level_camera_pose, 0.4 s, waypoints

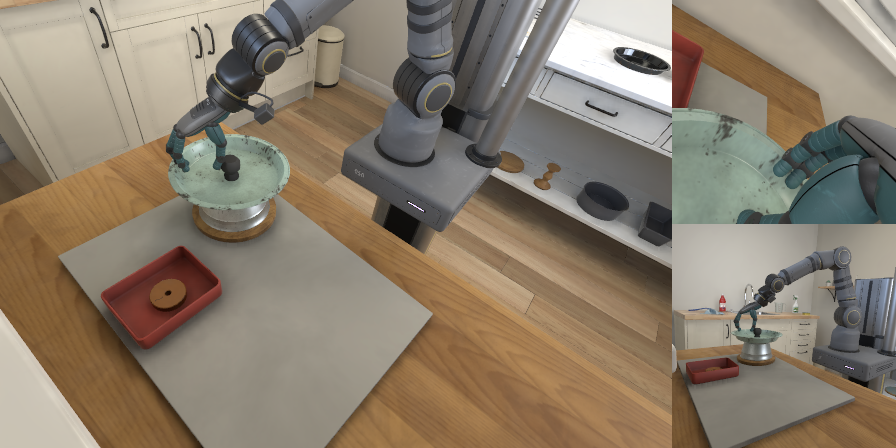R -178 414 502, 0 100 0, -95 0 -31, 37, tips 21 18 104, 17 68 106, 3 68 105. Base. Camera 555, 9 73 68, 99 -12 0
R456604376500600500405500469037t500500500i500500500m500500500 B500500500

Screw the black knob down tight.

R460604380500600500405500469044t487492501m500501501
